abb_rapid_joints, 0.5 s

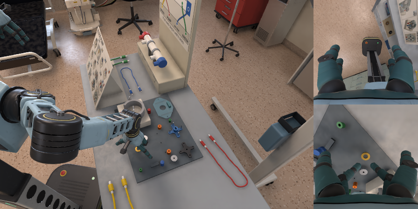R joints 49 140 -96 130 -84 45 89, 131 -516 65, 0 0 -100, 23 97 0, 112, tips 19 -82 123, 19 83 123, -19 19 131, -19 -20 131. L joints 105 35 -73 94 -75 115 -26, 446 138 356, 0 0 -100, 0 -100 0, 112, tips 19 66 131, 19 -66 131, -19 -66 131, -19 66 131. Torso joints 736. Base. Camera -233 -677 848, 62 10 -78, 16 -99 0
T_ROB_R: MoveAbsJ [48.6,139.8,-95.5,129.7,-84.2,44.9,89.1], vmax, fine, tool0;
T_ROB_R: g_MoveTo 111.7;
T_ROB_R: Set_thumb [18.6,-82.4,122.7];
T_ROB_R: Set_index [18.6,82.5,122.7];
T_ROB_R: Set_middle [-18.6,19.2,131.2];
T_ROB_R: Set_ring [-18.6,-19.6,131.0];
T_ROB_L: MoveAbsJ [104.8,35.2,-72.5,93.8,-74.9,114.6,-26.2], vmax, fine, tool0;
T_ROB_L: g_MoveTo 111.7;
T_ROB_L: Set_thumb [18.6,66.1,131.0];
T_ROB_L: Set_index [18.6,-66.1,131.0];
T_ROB_L: Set_middle [-18.6,-66.1,131.0];
T_ROB_L: Set_ring [-18.6,66.1,131.0];
Set_torso [736.3];
Set_base [0.0,0.0,0.0];

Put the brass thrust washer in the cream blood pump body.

T_ROB_R: MoveAbsJ [48.7,134.0,-100.8,126.9,-89.8,40.3,93.2], vmax, fine, tool0;
T_ROB_R: Set_thumb [18.6,-82.2,123.0];
T_ROB_R: Set_index [18.6,82.8,122.9];
T_ROB_R: Set_middle [-18.6,19.1,131.1];
T_ROB_R: Set_ring [-18.6,-19.3,131.1];
T_ROB_L: MoveAbsJ [104.9,35.2,-72.5,93.8,-74.8,114.7,-26.2], vmax, fine, tool0;
